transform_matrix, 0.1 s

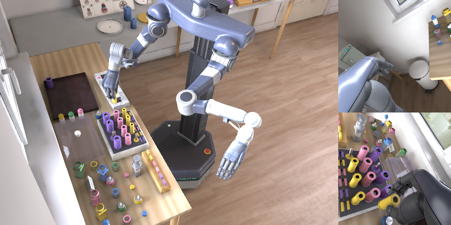R 452 -183 208, 0 0 -100, 92 38 0, 15, tips 15 31 124, 24 62 125, 5 61 125, -10 43 56, -22 42 51. L 455 511 242, 20 2 -98, -97 -10 -20, 96, tips 15 12 123, 21 -106 124, 4 -106 125, -13 -107 122, -28 -104 102. Base. Camera 1263 762 1442, -55 -39 -74, -64 77 7
right matrix: -0.380 0.925 -0.004 0.452 0.925 0.380 -0.004 -0.183 -0.002 -0.005 -1.000 0.208; gripper: 0.015; thumb: 0.015 0.031 0.124; index: 0.024 0.062 0.125; middle: 0.005 0.061 0.125; ring: -0.010 0.043 0.056; little: -0.022 0.042 0.051
left matrix: 0.101 -0.974 0.200 0.455 -0.995 -0.099 0.021 0.511 0.000 -0.201 -0.980 0.242; gripper: 0.096; thumb: 0.015 0.012 0.123; index: 0.021 -0.106 0.124; middle: 0.004 -0.106 0.125; ring: -0.013 -0.107 0.122; little: -0.028 -0.104 0.102
base: 0.000 0.000 0.000

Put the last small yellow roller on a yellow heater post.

right matrix: -0.428 0.904 -0.007 0.465 0.904 0.429 0.005 -0.133 0.008 -0.004 -1.000 0.213; gripper: 0.000; thumb: 0.017 0.049 0.118; index: 0.023 0.052 0.122; middle: 0.005 0.054 0.122; little: -0.021 0.041 0.051
left matrix: 0.101 -0.974 0.200 0.455 -0.995 -0.099 0.021 0.511 -0.001 -0.201 -0.979 0.242
